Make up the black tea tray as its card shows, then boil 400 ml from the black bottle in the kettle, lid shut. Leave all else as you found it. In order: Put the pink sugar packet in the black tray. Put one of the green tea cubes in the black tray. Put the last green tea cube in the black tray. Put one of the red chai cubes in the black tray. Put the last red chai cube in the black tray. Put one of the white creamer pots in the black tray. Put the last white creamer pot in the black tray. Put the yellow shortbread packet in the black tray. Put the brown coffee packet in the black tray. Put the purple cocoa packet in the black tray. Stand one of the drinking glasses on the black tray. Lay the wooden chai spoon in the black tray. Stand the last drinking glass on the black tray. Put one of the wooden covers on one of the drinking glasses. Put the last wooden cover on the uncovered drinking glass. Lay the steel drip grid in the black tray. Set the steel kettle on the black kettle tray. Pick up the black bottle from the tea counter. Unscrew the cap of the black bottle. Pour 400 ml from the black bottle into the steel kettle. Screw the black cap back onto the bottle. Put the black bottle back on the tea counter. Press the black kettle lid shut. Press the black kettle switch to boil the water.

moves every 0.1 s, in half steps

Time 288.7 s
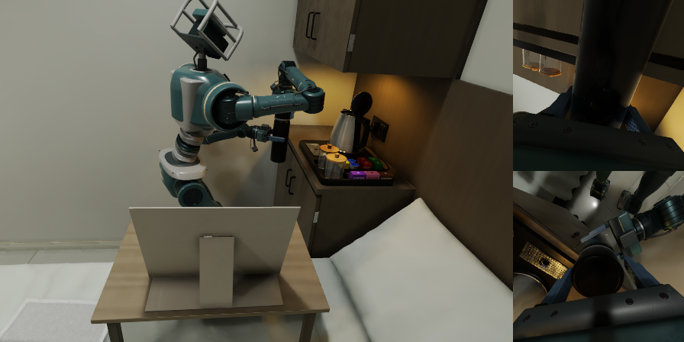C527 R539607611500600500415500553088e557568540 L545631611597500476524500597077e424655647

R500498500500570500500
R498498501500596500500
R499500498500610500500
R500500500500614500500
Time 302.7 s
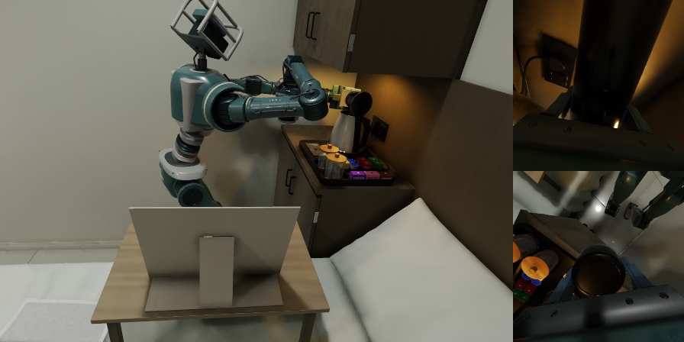C527 R540597572500600500414500550075e551563501 L629584625597501476506402521077e502583651

L499518504467500507500
L499516502469500506500
L500514500469500508500
L499516496469500508500
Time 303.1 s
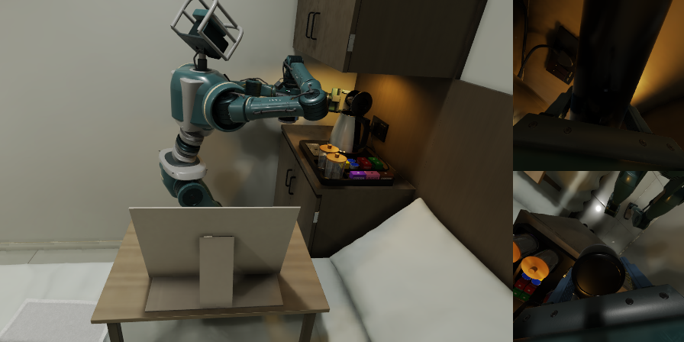C527 R540597572500600500414500550075e551563501 L629588625597500475511411545077e502586650

L498514494469500508500
L497512490469500508500
L497506488471500508500
L496502491483500505500
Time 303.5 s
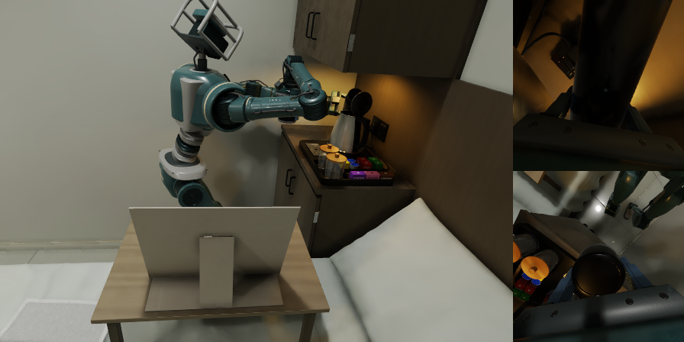C527 R540597572500600500414500550075e551563501 L629591624597500475517425564077e502588650

L497498497
hold
hold
hold
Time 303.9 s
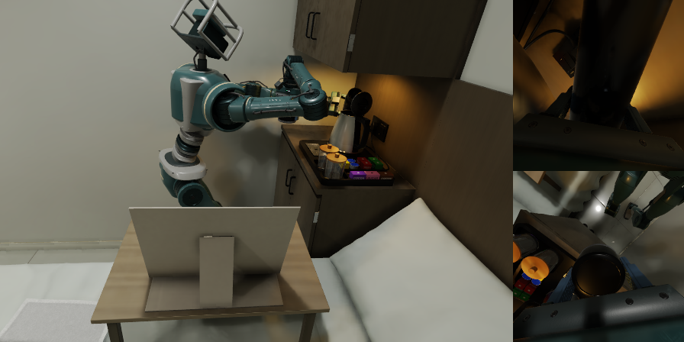C527 R540597572500600500414500550075e551563501 L629592623597500475517427567077e501589650

hold
hold
hold
hold
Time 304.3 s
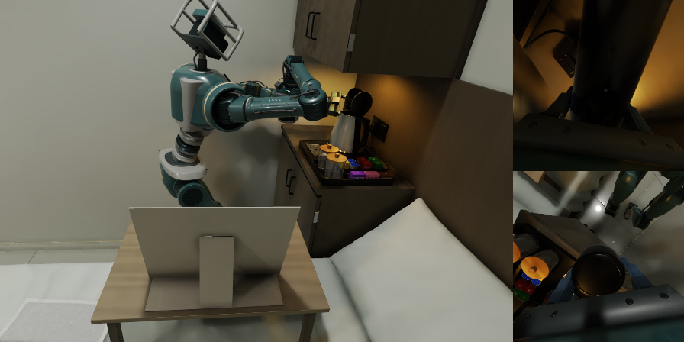C527 R540597572500600500414500550075e551563501 L629592623597500475517427566077e501589650

hold
hold
L501494504514500496500
L503490510525500493500
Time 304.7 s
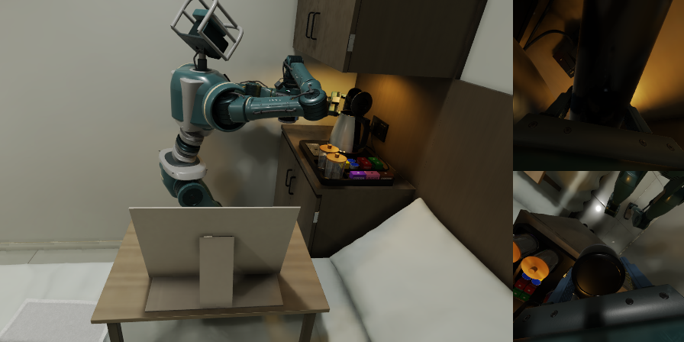C527 R540597572500600500414500550075e551563501 L629591624597500475517425564077e501589650

L501486510531500492500
L500484506531500492500
L501482504531500492500
L501480502531500492500
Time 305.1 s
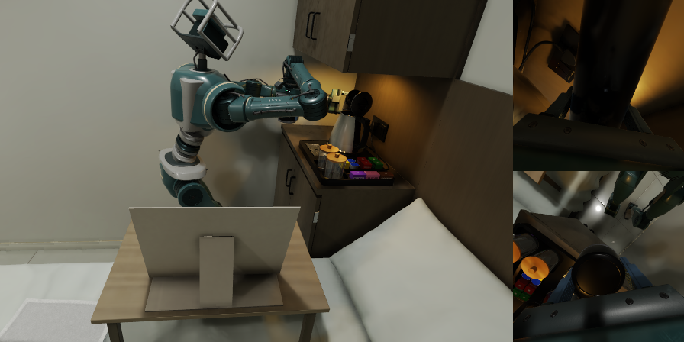C527 R540597572500600500414500550075e551563501 L629589625597500475512412547077e502586650

L500482500529500492500
L498482501531500492500
L498480499530500490500
L499478496530500490500
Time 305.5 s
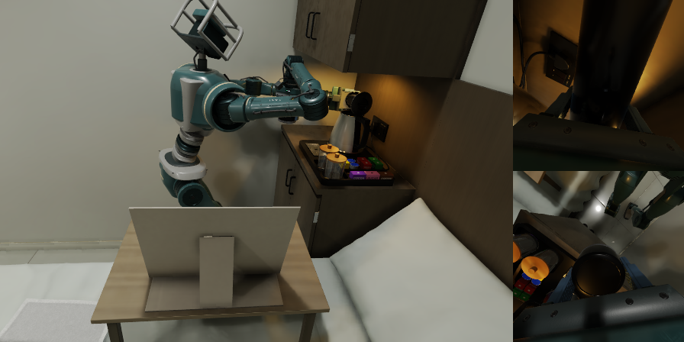C527 R540597572500600500414500550075e551563501 L629585625597500476507404527077e502584651

L498478494529500492500
L498478492529500492500
L497484495519500495500
L498492499510500497500
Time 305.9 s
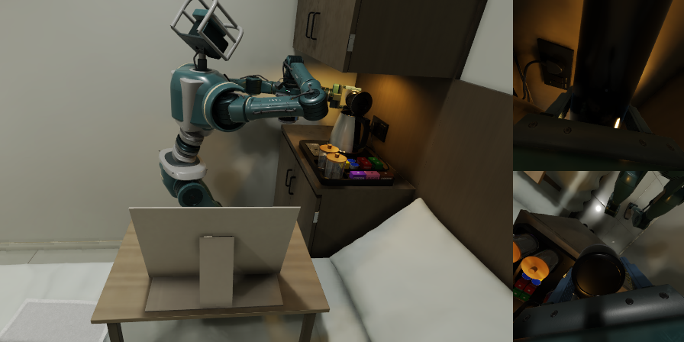C527 R540597572500600500414500550075e551563501 L629582624597500476502400509077e502582651

L498494501504500499500
L499496498504500499500
L499496498504500499500
L499496498504500499500
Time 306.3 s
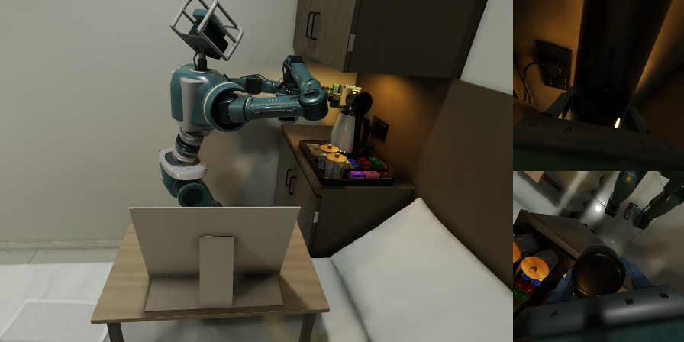C527 R540597572500600500414500550075e551563501 L629581624597500476502400506077e502582651

L498494499504500499500
L498496499504500499500
L498496499504500499500
L500498500
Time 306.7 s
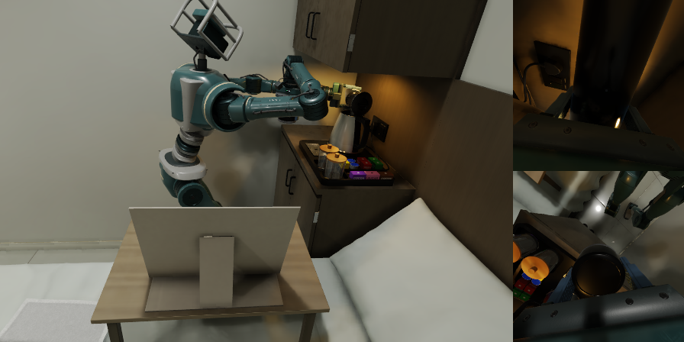C527 R540597572500600500414500550075e551563501 L629581623597501476501400503077e502581651

L501504504490500503500
L502514506476500504500
L500520506469500506500
L500520506467500509500
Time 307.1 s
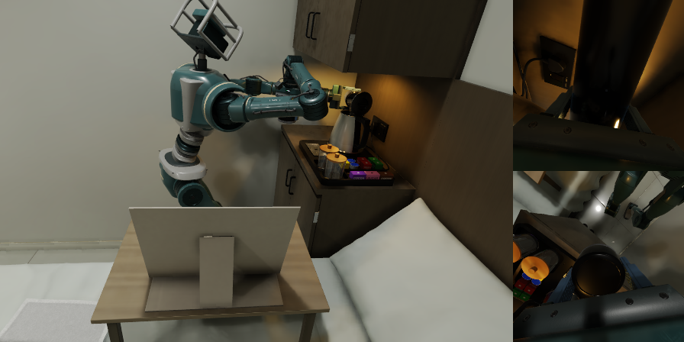C527 R540597572500600500414500550075e551563501 L629583624597500476504402517077e502584651

L500518506469500508500
L501516504469500508500
L500516500469500508500
L499514498469500508500
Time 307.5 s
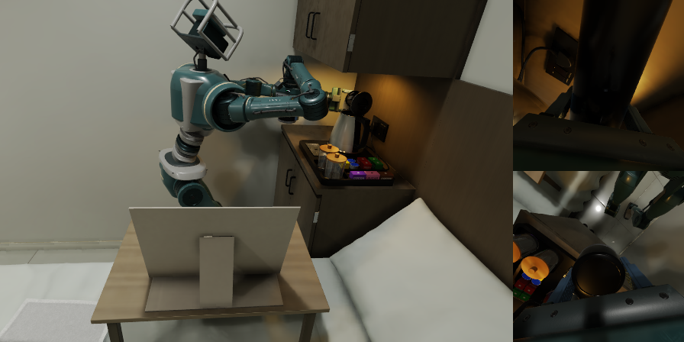C527 R540597572500600500414500550075e551563501 L629587625597500475510409540077e502585650

L499516496471500508500
L498514494471500508500
L497510490471500508500
L495506489473500507500
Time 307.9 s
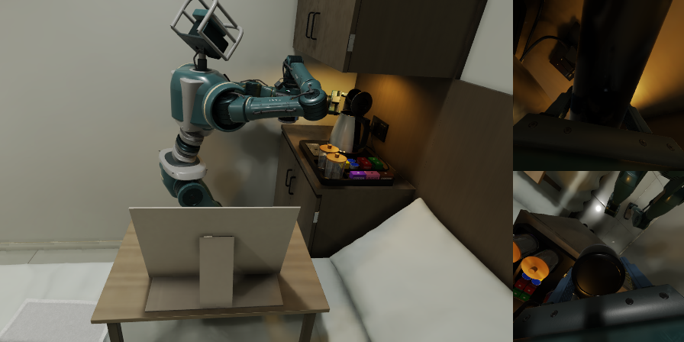C527 R540597572500600500414500550075e551563501 L629590624597500475515420558077e502588650

L496504493483500505500
hold
hold
hold
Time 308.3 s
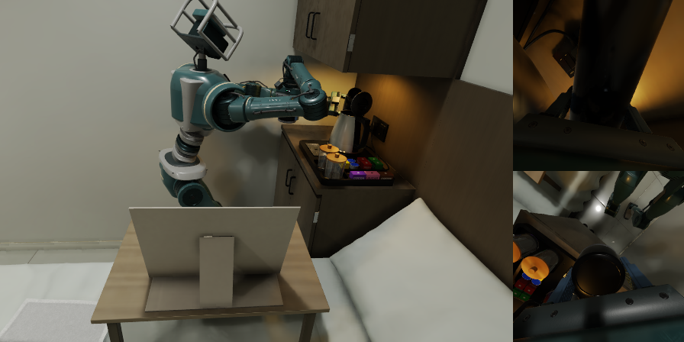C527 R540597572500600500414500550075e551563501 L629591623597500475517427566077e501589650

hold
hold
hold
hold
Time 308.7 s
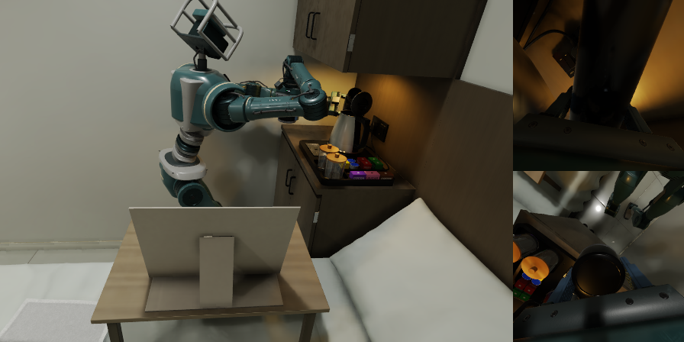C527 R540597572500600500414500550075e551563501 L629591623597500475517427566077e501589650

hold
hold
hold
hold
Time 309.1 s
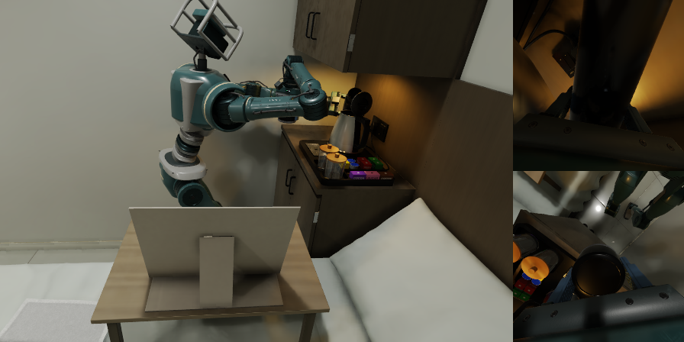C527 R540597572500600500414500550075e551563501 L629591623597500475517427566077e501589650

hold
hold
hold
hold
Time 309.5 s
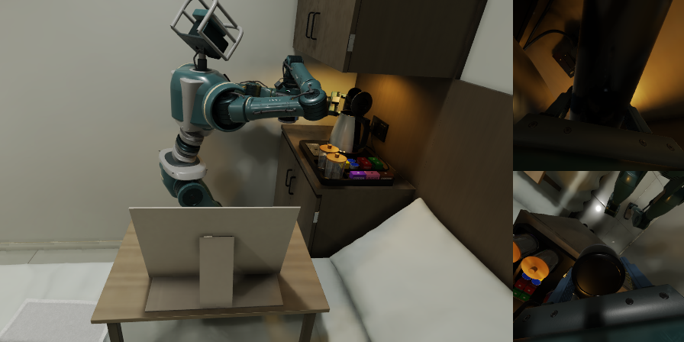C527 R540597572500600500414500550075e551563501 L629591623597500475517427566077e501589650

hold
hold
hold
hold
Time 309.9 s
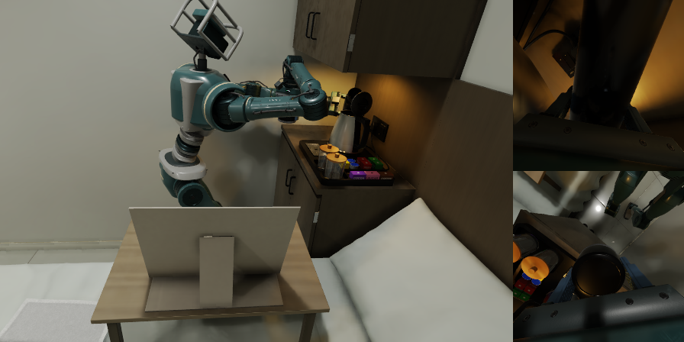C527 R540597572500600500414500550075e551563501 L629591623597500475517427566077e501589650

hold
hold
hold
hold
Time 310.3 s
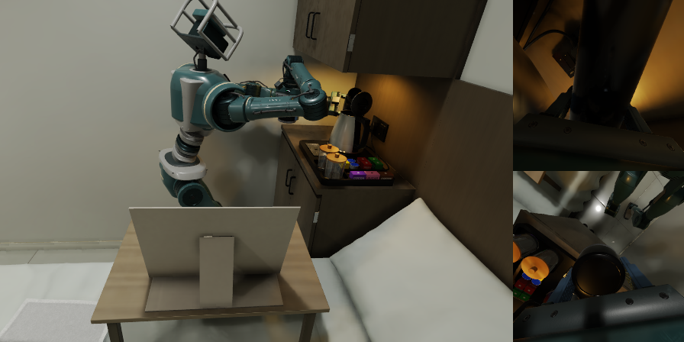C527 R540597572500600500414500550075e551563501 L629591623597500475517427566077e501589650

hold
hold
hold
hold
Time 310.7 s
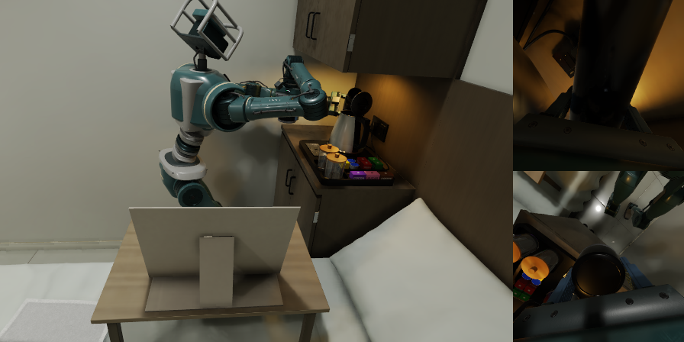C527 R540597572500600500414500550075e551563501 L629591623597500475517427566077e501589650

hold
hold
hold
hold
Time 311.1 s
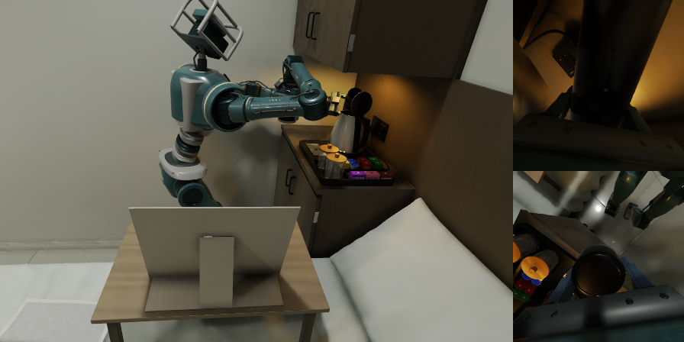C527 R540597572500600500414500550075e551563501 L629591623597500475517427566077e501589650

hold
hold
hold
hold
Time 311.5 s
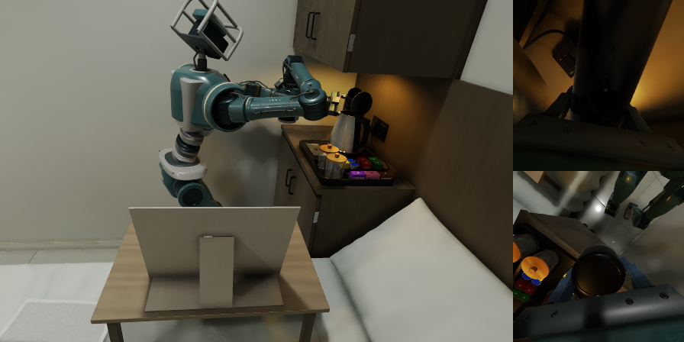C527 R540597572500600500414500550075e551563501 L629591623597500475517427566077e501589650

hold
hold
hold
L492500500496500501500
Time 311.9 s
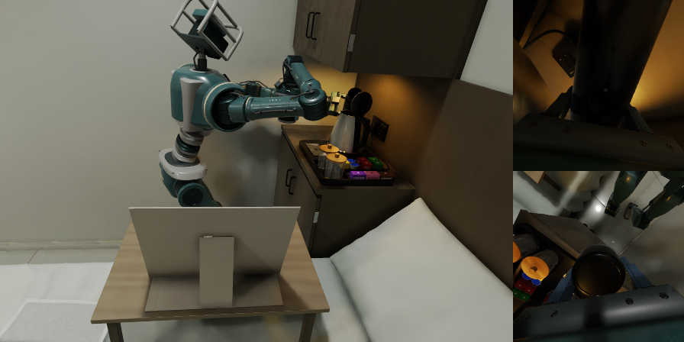C527 R540597572500600500414500550075e551563501 L629591623597500475517427566077e501589650

L483500505492500502500
L464498514485500504500
L444494517477500506500
L421494521469498506500e446610547
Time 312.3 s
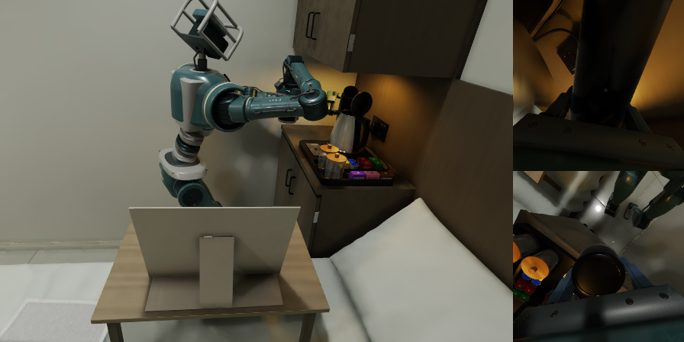C527 R540597572500600500414500550075e551563501 L624591625597501475519433572077e496600659

L404494519464498505500e434618534
L396500513466496505500e430612518
L390504500468496504500
L391510485472494505500
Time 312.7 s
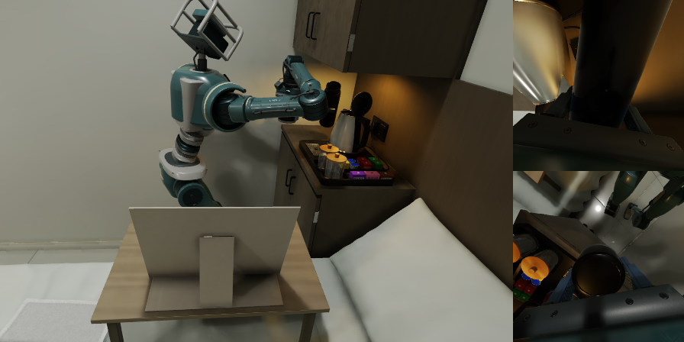C527 R540597572500600500414500550075e551563501 L601592629598500479519456588077e482624663

L393512476478494502500
L395516470482494501500
L394518468482494501500
L393518464482492503500
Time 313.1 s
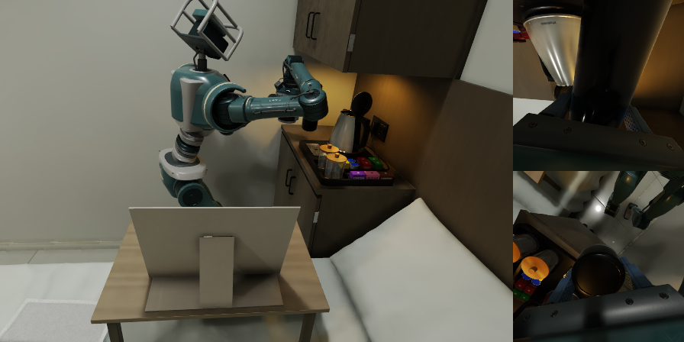C527 R540597572500600500414500550075e551563501 L578596625599500484515469594077e467641656

L395518463482492503500
L399524462482494501500
L402534464482498501500
L414550465480502503500
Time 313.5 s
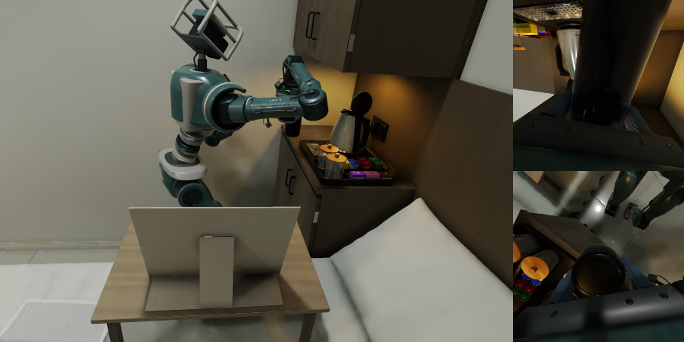C527 R540597572500600500414500550075e551563501 L557602618599500489510482598077e450653644

L431568466482506503500
R500500508 L453588469482512503500
R500500523 L469594475484516502500
R500500546e513486542 L483588482488516503500
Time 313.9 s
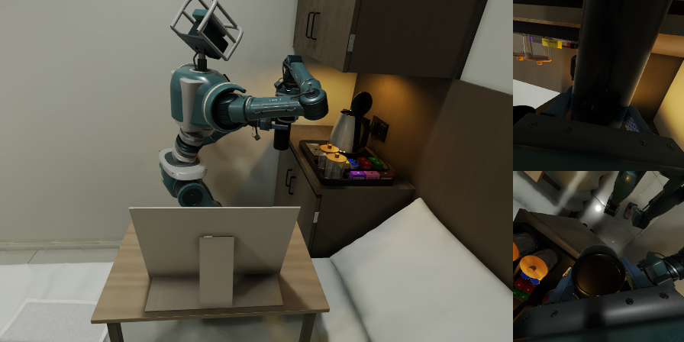C527 R539597574500600500413500550075e551563504 L546618613599500483517494598077e430656642

R498502563e516484562 L490574486490512503500
R497502575e515482575 L495548489494508502500
R499502583 L496530493496506501500
R498502587 L497514497
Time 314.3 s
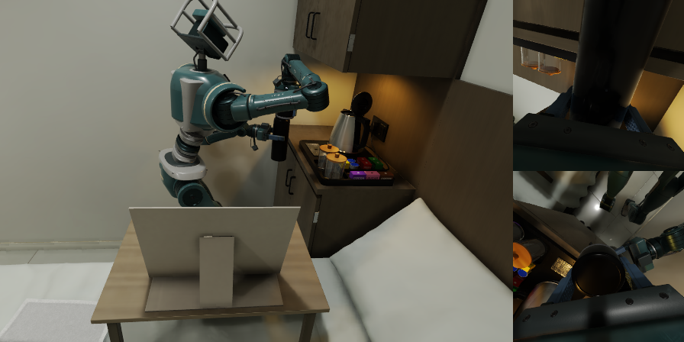C527 R539597587500600500414500550075e554559518 L545629611597500477523499597077e424656645

R498502587
R499502581
R498502571
R499502552
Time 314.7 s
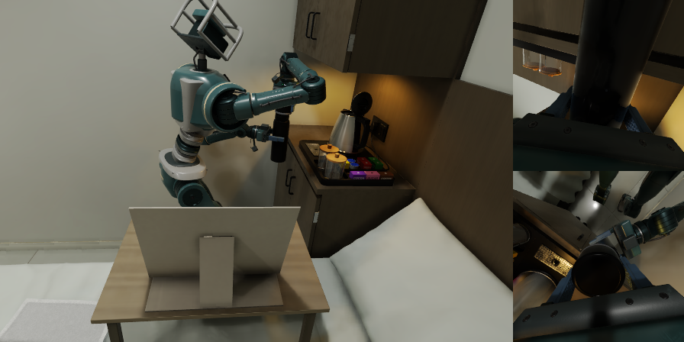C527 R539598606500600500414500550075e555558535 L545631611597500476524499597077e424656645

R500500531
R500500515
hold
hold
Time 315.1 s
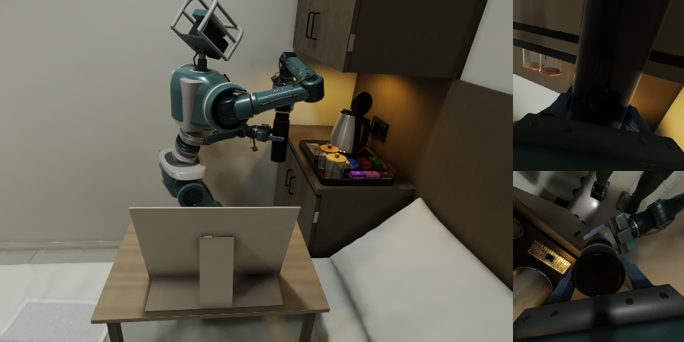C527 R539598611500600500414500550075e554558539 L545631611597500476524499597077e424656645

hold
hold
R500502500500504500500
R500506500500508500500 L500498500
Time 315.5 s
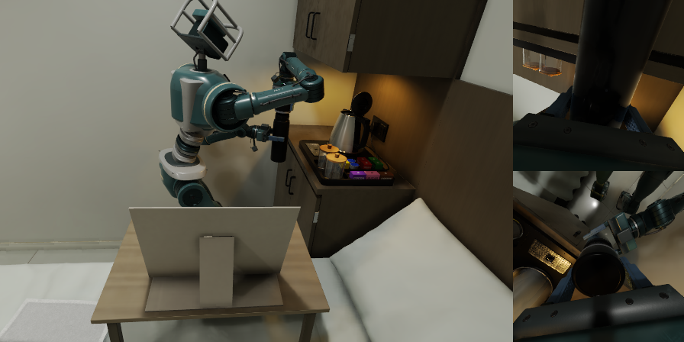C527 R539598611500600500414500551075e554558539 L545631611597500476524499597077e424656645

R500510500500518500500
R498514501500530500500
R498516501500542500500e499494496
R500518500500554500500
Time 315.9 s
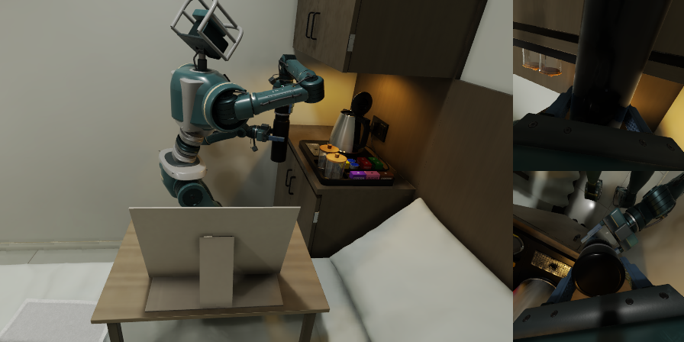C527 R539601611500600500426500567075e554558539 L545631611597500476524499597077e424656645

R499518498500564500500
R499520498500574500500
R500516500500588500500
R500514500500600500500e496486499
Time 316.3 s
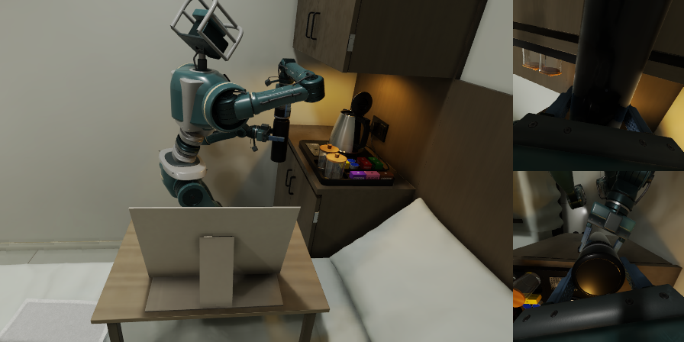C527 R539605611500600500471500596075e554558538 L545631611597500476524499597077e424656645

R500508500500610500500e494480500
R500504500500616500500e493478498
R498500501502620499500
R500500500502620499500
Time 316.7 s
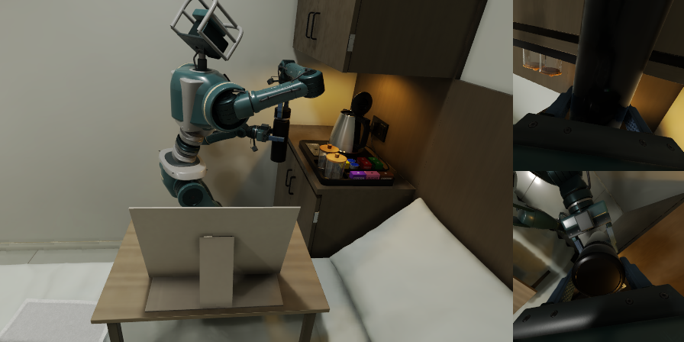C527 R539606611500600500550500587075e553553538 L545631611597499476524499597077e423656646

R500500500500622500500
R500502500500622500500e491476496
R500502500500620500500
R500500500499620498500
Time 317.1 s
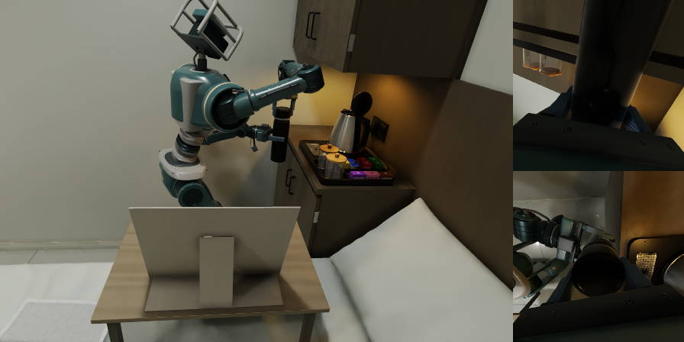C527 R539606611500600500598500518075e551549537 L545631611597500476524500597077e424656646

R500500500499622498500
R500502500499620498500e486470502
R500502500500620500500
R500502500500620500500
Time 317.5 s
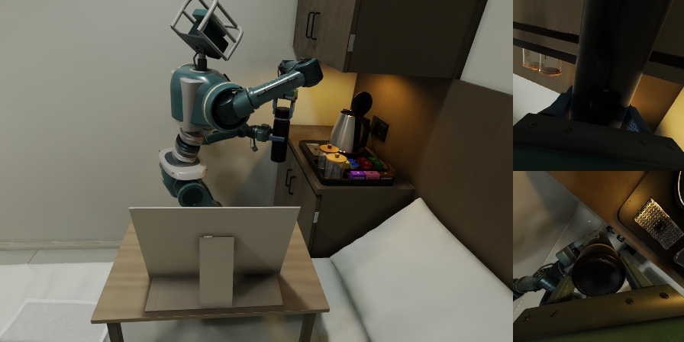C527 R539606611500600500577500436075e549543537 L545631611597500476524500597077e424656646

R500502500498620501500e483470505
R500500500498622501500
R499500498498622501500
R499502498500616500500
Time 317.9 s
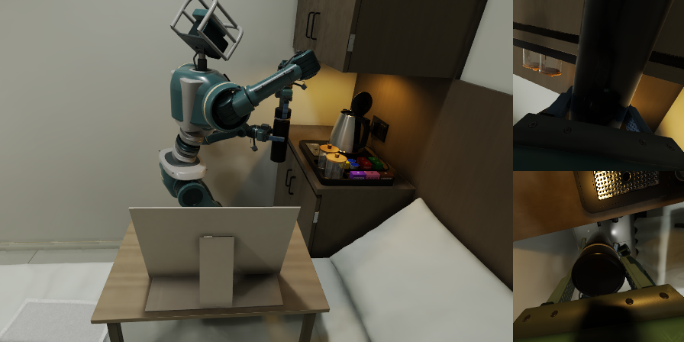C527 R539606611500600500501500400075e545537538 L545631611597501476524500597077e424656646

R499502498500598500500
R500500500498576501500
R500500500499544502500
hold
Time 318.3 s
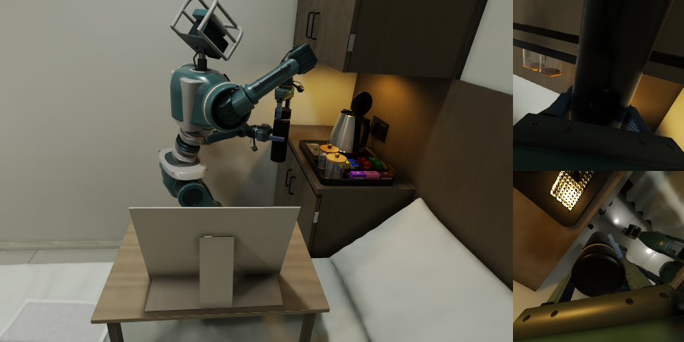C527 R539606611500600500448500415075e542533539 L545631611597501476524500597077e424656646

hold
hold
R499502498500500500513
hold
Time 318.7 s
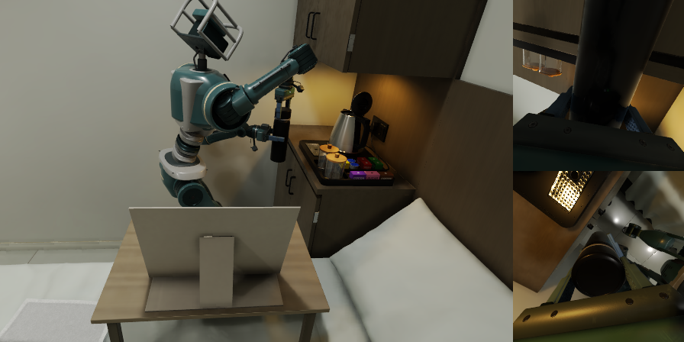C527 R539607611501600500447501415080e542533538 L545631611597500476524499597077e424656646

R500500500
hold
R498500501499474502500
R498500501499426502500e512516499
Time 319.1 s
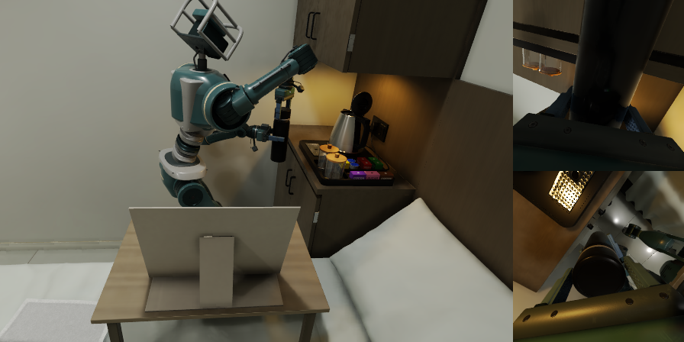C527 R539607611500600500452500412088e543534538 L545631611597500476524499597077e424656645

R500500500500392500500
R500498500502380499500
R500500500500378500500
R500500500500378500500
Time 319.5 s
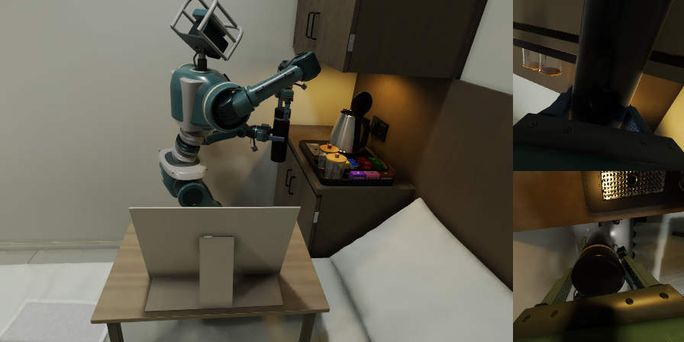C527 R539607611500600500532500405088e547540538 L545631611597500476524499597077e424656645

R500500500500380500500e514526498
R500500500500378500500
R498500501500378500500
R498500501500380500500
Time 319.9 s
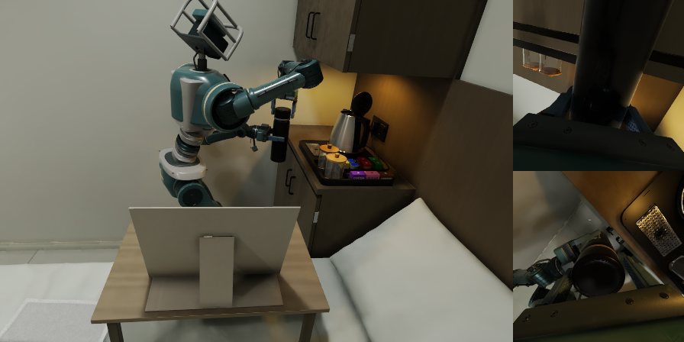C527 R539607611500600500589500455088e550546538 L545631611597500476524499597077e424656645

R498500501500380500500e510522499
R500500500500378500500
R500498500500378500500
R500500500500378500500
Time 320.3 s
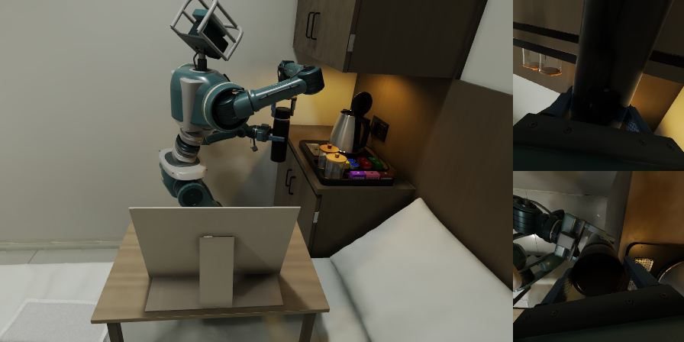C527 R539606611500600500587500549088e552551538 L545631611597500476524499597077e424656645

R500500500500378500500e508522500
R499500498500378500500
R500500500500378500500
R498500501500378500500e505518503
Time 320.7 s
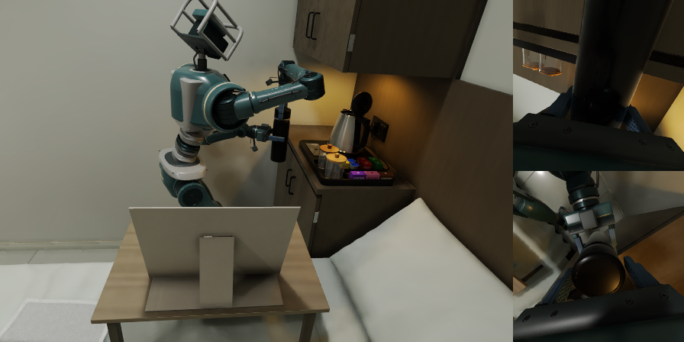C527 R539607611501600500518500598088e554556538 L545631611597500476524499597077e424656645

R498500501500378500500
R498500501500378500500
R500500500500392500500
R500500500500412500500e502508501
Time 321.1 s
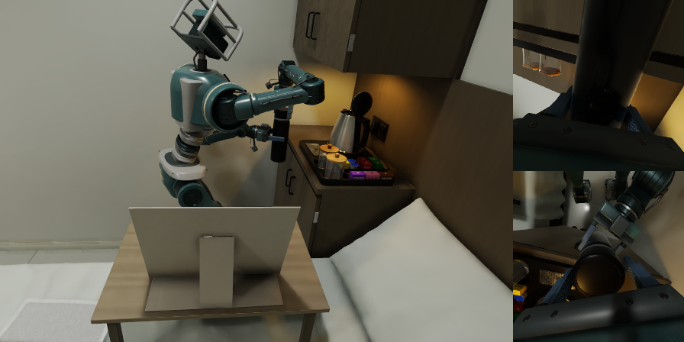C527 R539607611500600500438500578088e555561538 L545631611597500476524499597077e424656645

R500500500500440500460
R500500500500472500460
R500500500500494500460
R500500500500500500460
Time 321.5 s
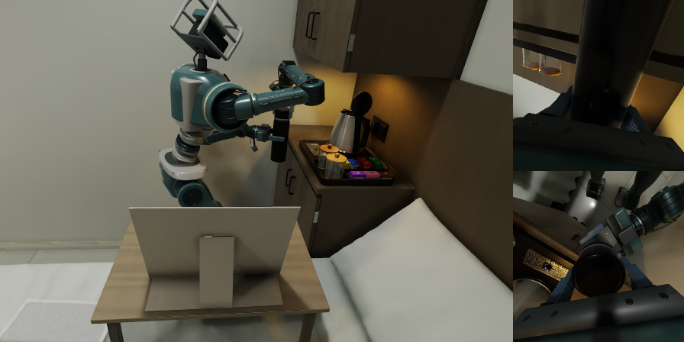C527 R539607611500600500419500559076e555561538 L545631611597500476524499597077e424656645

R500500500500500500490
R500500500500500500490
R500500500500502500490
hold
